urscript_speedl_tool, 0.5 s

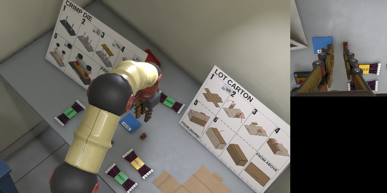R 87 1580 864, 0 100 0, 70 0 -71, 20. Base. Camera 2489, 5 86 51, 100 -6 0

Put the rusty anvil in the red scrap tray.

speedl(in_tool([-0.012, 0.020, 0.050, 0.00, 0.00, 0.00]), a=5)
rq_move(216)
set_base([0.000, 0.001, 0.001])
